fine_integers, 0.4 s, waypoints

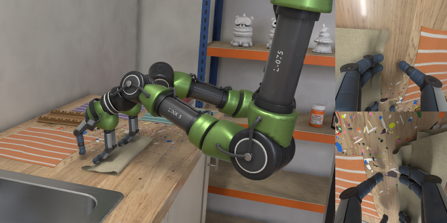R 554 -65 935, 29 1 -96, -96 -1 -29, 30, tips 0 -24 145, 12 23 147, -12 23 146. L 560 80 935, 30 0 -96, 96 1 30, 30, tips 0 24 146, 12 -23 146, -12 -23 147. Base. Camera 86 950 1330, 28 -92 -27, -95 -30 5
55393,-6469,93515,-20657,20512,-3049,3005,0,-2431,14533,1152,2279,14665,-1151,2290,14625,56002,7998,93454,20499,20720,3130,2983,0,2401,14562,1152,-2302,14646,-1151,-2283,14656,0,0,0

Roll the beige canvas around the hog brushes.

55475,-6474,93336,-20655,20512,-3048,3006,0,-2423,14537,1152,2250,14610,-1151,2304,14620,56176,8006,93235,20502,20715,3138,3005,0,2392,14567,1151,-2346,14660,-1151,-2306,14695,1,-2,0
